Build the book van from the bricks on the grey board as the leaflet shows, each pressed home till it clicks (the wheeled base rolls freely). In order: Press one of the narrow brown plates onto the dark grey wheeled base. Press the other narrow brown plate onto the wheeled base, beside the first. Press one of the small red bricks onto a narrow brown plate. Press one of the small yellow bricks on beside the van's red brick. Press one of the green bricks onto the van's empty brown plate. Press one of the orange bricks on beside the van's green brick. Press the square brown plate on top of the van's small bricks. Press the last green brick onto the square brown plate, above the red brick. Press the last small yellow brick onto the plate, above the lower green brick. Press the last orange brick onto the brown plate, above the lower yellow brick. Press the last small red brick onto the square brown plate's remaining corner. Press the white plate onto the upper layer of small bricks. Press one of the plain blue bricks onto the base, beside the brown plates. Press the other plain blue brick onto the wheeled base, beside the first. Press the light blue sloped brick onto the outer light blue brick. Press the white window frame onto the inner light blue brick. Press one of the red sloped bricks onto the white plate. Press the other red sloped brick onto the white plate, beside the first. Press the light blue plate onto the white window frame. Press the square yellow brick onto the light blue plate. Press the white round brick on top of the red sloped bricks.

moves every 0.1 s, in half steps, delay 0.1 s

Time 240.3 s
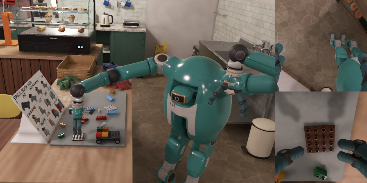C523 R430691546500600500509500400055t500462637i512534634m488534634e469633609 L601617489500600501428500569126t500575645i512426647m488426647e671584486

R500534500t500502497
R500522500
R500510500
hold
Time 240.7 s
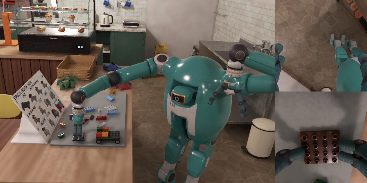C523 R430696546500600500509500400053t500465632i512535634m488535634e469635609 L601617489500600501428500569126t500575645i512426647m488426647e671584486

Rt500499501
Rt500499502
Rt500500501i500498498m500498498
Rt500509498i500490497m500490497
R500500500t500502500i500499500m500499500
